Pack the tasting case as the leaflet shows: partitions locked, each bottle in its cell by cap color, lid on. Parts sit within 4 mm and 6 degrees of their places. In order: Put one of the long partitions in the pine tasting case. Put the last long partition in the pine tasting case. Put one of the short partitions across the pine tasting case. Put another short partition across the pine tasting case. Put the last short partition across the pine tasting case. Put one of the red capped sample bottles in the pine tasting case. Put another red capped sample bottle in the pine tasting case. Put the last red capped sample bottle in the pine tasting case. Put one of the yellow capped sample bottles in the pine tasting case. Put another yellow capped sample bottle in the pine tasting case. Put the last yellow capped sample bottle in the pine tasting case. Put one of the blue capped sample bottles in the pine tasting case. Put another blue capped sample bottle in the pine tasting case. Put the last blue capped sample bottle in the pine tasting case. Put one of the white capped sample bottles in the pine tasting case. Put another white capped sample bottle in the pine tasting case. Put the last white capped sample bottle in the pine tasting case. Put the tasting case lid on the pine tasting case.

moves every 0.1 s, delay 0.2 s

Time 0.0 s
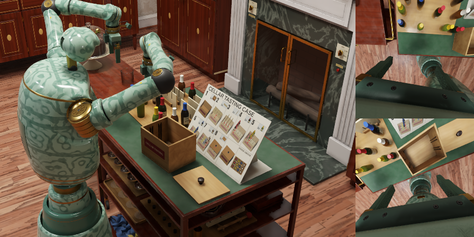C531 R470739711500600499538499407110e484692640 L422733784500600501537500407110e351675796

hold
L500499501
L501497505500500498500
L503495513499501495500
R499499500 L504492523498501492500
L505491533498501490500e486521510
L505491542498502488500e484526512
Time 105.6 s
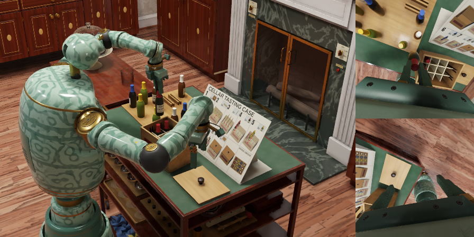C531 R518759615499600500467500406110e481715553 L476753739510599509563500422018e414702779

L482489452
L484493456500500500500
L486499463
L492506476
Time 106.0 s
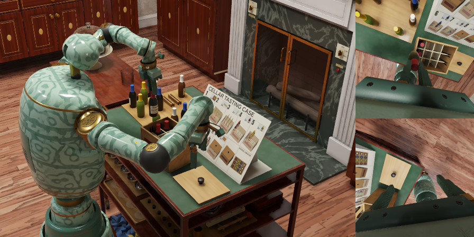C531 R518759615499600500467500406110e481715553 L470748720511599509562500422018e420694771

L496512489
L498512497
L499508499
L499503499
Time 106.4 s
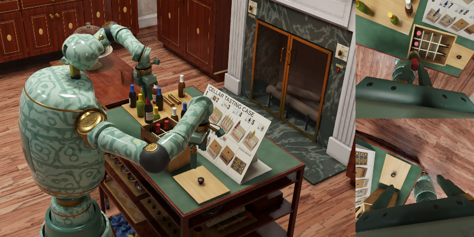C531 R518759615499600500467500406110e481715553 L467751711510599508562500422018e423694769

L499501500
hold
hold
hold
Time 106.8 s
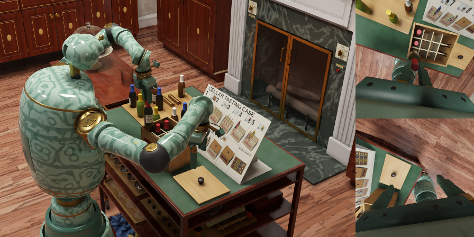C531 R518759615499600500467500406110e481715553 L467753711511599508562500422018e423695769

hold
L501504499
L501510498
L501513498
L500513499
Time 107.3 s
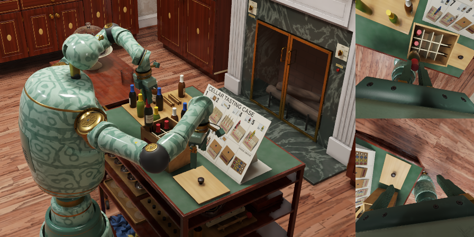C531 R518759615499600500467500406110e481715553 L467754711511599508562500422018e424696769

L499517500500499500500
L499522500e505518503
L500522500
L500519500
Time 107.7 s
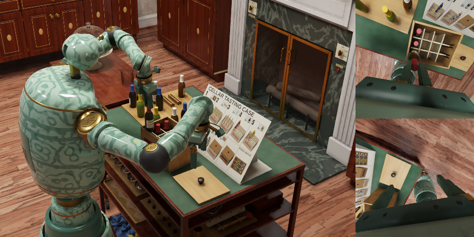C531 R518759615499600500467500406110e481715553 L467762710510599509563500422018e426701769

L499515500
L498514500
L499518500
L500525500
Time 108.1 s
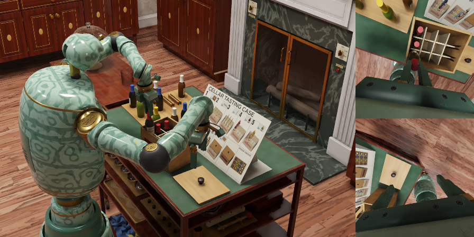C531 R518759615499600500467500406110e481715553 L467770710511599508563500422018e428707770

L500530500
L499532500
L499527500
L499521500e502519500
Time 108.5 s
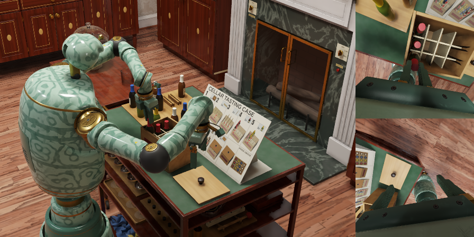C531 R518759615499600500467500406110e481715553 L467781710510599508563500422018e429715770

L499514500
L499510500
hold
L499501499
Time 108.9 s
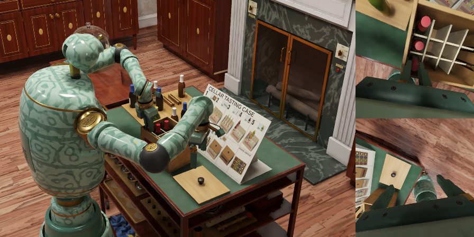C531 R518759615499600500467500406110e481715553 L467790710511599508563500422018e430721770

hold
hold
L500499500500500500500
hold
